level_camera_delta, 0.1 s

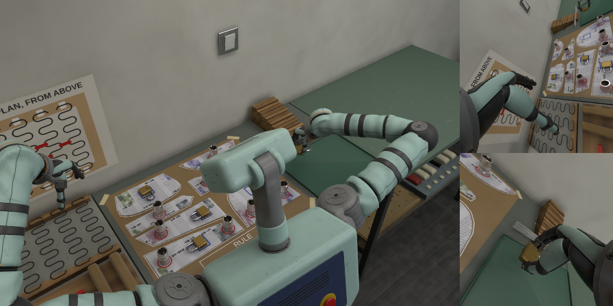R 225 912 1076, 0 100 0, -36 0 93, 35, tips 13 15 104, 18 62 105, 3 63 105. L -399 658 641, 0 100 0, -13 0 -99, 81, tips 13 10 103, 18 -89 104, 3 -90 105. Base. Camera 1800, -2 65 76, 100 3 0

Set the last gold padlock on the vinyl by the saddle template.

R470498481500465500486t501519496i500488497m500493498 L500500501 B500500500
